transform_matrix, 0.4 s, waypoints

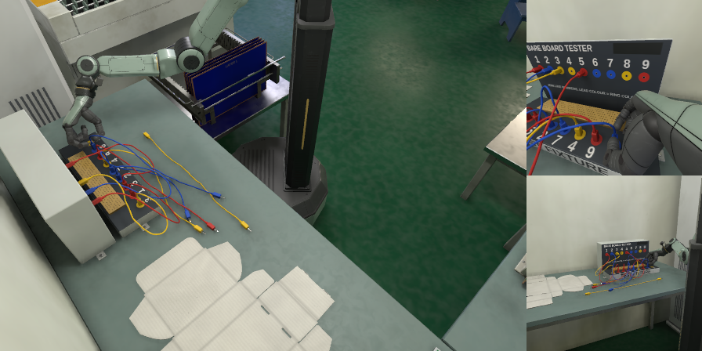R 630 376 829, -40 43 -81, 73 68 0, 6, tips 22 38 128, 24 74 131, 8 52 89, -13 49 79. Base. Camera 28 1259 1761, 1 -63 -78, -100 -2 0
matrix: -0.552 0.733 -0.398 0.630 0.593 0.680 0.431 0.376 0.587 0.002 -0.810 0.829; gripper: 0.006; thumb: 0.022 0.038 0.128; index: 0.024 0.074 0.131; middle: 0.008 0.052 0.089; ring: -0.013 0.049 0.079
base: 0.000 0.000 0.000

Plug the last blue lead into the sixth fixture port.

gripper: 0.000; thumb: 0.023 0.043 0.128; index: 0.025 0.065 0.131; middle: 0.008 0.053 0.090
